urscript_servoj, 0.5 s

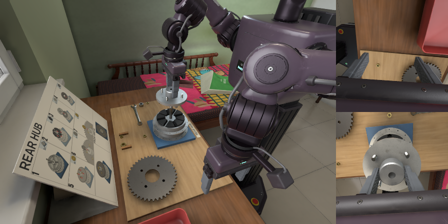R joints 136 20 -116 110 -68 37 -3, 422 -54 223, 0 -1 -100, 0 -100 1, 48. L joints 139 59 -132 117 -81 21 51, 421 299 169, 0 0 -100, 100 1 0, 89. Torso joints 665. Base. Camera 633 459 552, -28 -74 -61, -94 34 2
servoj([2.3715, 0.3541, -2.0187, 1.9141, -1.1905, 0.6500, -0.0581]) # right
rq_move(144) # right
servoj([2.4279, 1.0297, -2.3092, 2.0405, -1.4158, 0.3690, 0.8898]) # left
rq_move(48) # left
set_torso([0.665])
set_base([0.000, 0.000, 0.0000])

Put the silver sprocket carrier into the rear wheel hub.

servoj([2.3595, 0.3442, -2.0170, 1.9096, -1.1806, 0.6384, -0.0472]) # right
rq_move(184) # right
servoj([2.4288, 1.0315, -2.3093, 2.0413, -1.4163, 0.3693, 0.8889]) # left
set_base([0.000, 0.000, 0.0001])
